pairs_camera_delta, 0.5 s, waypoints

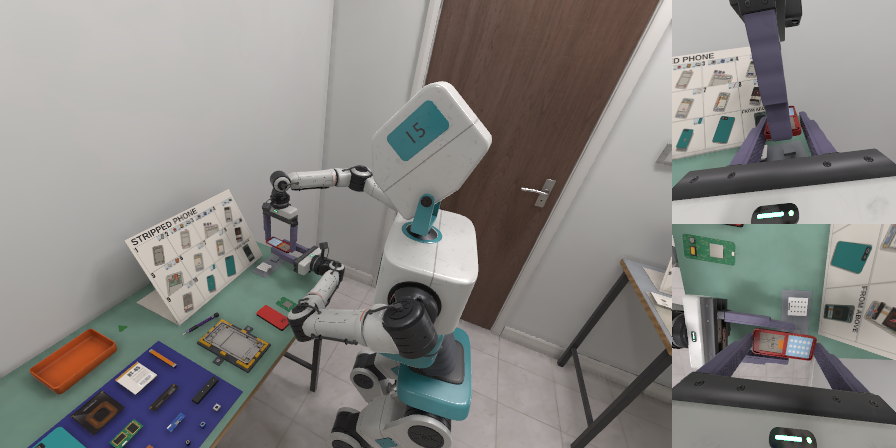R -217 73 1207, -9 85 51, -84 -34 42, 113. L -220 89 1218, -85 -33 42, 53 -40 75, 57. Base. Camera 807, 9 -85 -51

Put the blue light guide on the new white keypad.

R: position x=-5 y=+48 z=+29 rotation rx=+0.1 ry=+0.0 rz=+0.1 grip=-5 | L: position x=+28 y=+30 z=-3 rotation rx=-8.4 ry=+6.6 rz=-12.2 | base forward=+0 left=+0 turn_left=+0.0
